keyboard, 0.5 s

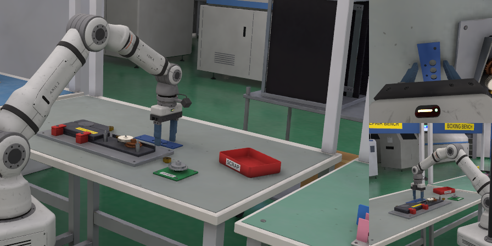R -37 578 1963, -1 100 0, -62 0 -78, 66. Camera 592, 1 25 97, 100 -5 0

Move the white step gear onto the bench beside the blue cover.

> a36 r62 s28 x4
